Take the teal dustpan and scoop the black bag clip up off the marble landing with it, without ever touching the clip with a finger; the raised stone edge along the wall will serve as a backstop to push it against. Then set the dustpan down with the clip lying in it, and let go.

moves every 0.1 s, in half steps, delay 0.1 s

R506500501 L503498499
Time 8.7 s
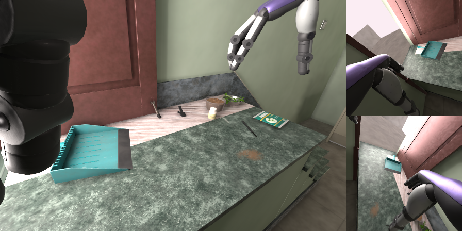C528 R572526381500600499403500523168t526481716i537682718m507683719r478684713l451681680e728456398 L501517261500600500597500477168t526519716i537318718m507317719r478316713l451319680e529466132

Re464514517
Re463536525
R506498501e458554531
Re457562533
Re455562532
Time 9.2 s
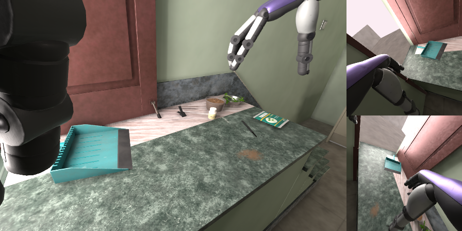C528 R572526382500600499403500524168t526481716i537682718m507683719r478684713l451681680e728462401 L501517261500600500597500477168t526519716i537318718m507317719r478316713l451319680e529466133

R507498499e450568533
Re448576534
Re446578533
Re440582532
Re440586532
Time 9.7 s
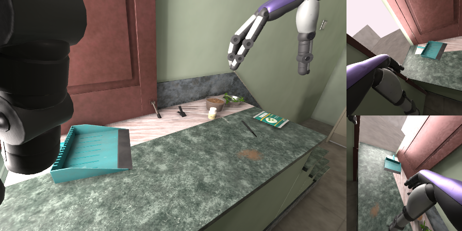C528 R572526382499600499403500524168t526481716i537682718m507683719r478684713l451681680e726472404 L501517261500600500597500477168t526519716i537318718m507317719r478316713l451319680e529466133

Re440586530
Re437584529
R504500500e439582528
Re440578526
R503500499
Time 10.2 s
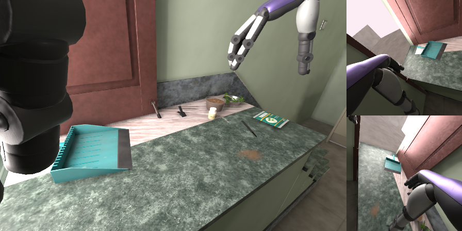C528 R572526381500600499403500524168t526481716i537682718m507683719r478684713l451681680e723480406 L501517261500600500597500477168t526519716i537318718m507317719r478316713l451319680e529466133

Re442564522
hold
Re448556518
hold
hold
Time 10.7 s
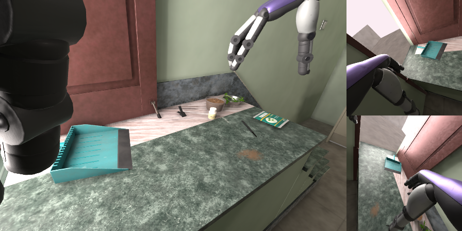C528 R572526381500600499403500523168t526481716i537682718m507683719r478684713l451681680e721486408 L502518261500600500597500477168t526519716i537318718m507317719r478316713l451319680e529466133

hold
hold
hold
hold
hold
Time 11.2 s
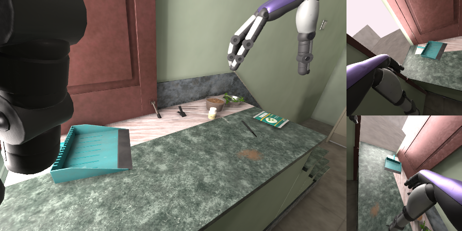C528 R572526381500600499403500523168t526481716i537682718m507683719r478684713l451681680e720486408 L501517261500600500597500477168t526519716i537318718m507317719r478316713l451319680e529466133

Ri501500500r500496501
Ri502500500m501500500r500457500l501482508
Ri504500500m503500500r502405470l507431507
Rm504500500r504401425l512394470
Rr504440408l510415423
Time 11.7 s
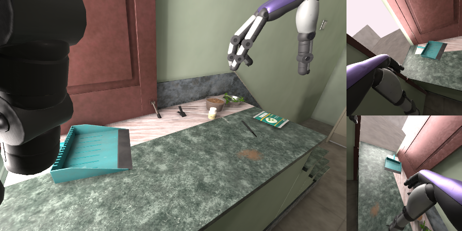C528 R572526381500600499403500523168t526481716i541682718m510683719r480586678l459604683e720486408 L501517261500600500597500477168t526519716i537318718m507317719r478316713l451319680e529466133

Rr502483439l505463426
Rr501499477l502497462
Rr500501495l501501491
R500500500t500505501i501492501m500495500l500501493
R491500496499502502500t500512502i501485501m500488500r500500499
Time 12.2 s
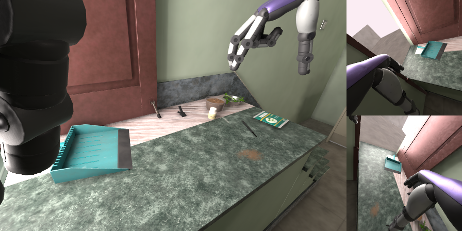C528 R572526381500600500403500523168t526481716i541682719m511683719r483570616l463567610e720486408 L501517261500600500597500477168t526519716i537318718m507317719r478316713l451319680e529466133

R477504492499506502500t500513501i500486500m500488500
R455510484497510501500t500513500i500489500m500488500e376594528
R437516479498514499500t500510500i500488500m500488500e349602525
R434514477500512500500t500512500i500487500m500488500e345594514
R441512476500510500500t500512500i500488500m500488500e364576505
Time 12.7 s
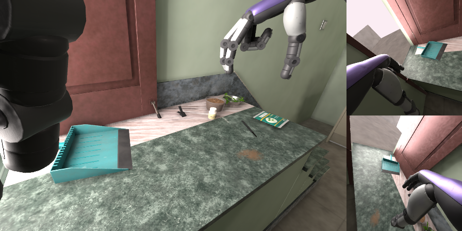C528 R558529377499600497406500533129t526503718i541656719m511661719r483570616l462568604e698502412 L501518261500600500597500477168t526519716i537318718m507317719r478316713l451319680e529466132

R449510477499510502500t500511500i500488500m500488500
R450510480501510503500t500510500i500488500m500488500e393544494
R450512480501510503500t500510500i500488500m500488500e401538491
R448512479499510502500t500510500i500488500m500488500e405538488
R447510481498510504500t500510500i500488500m500488500
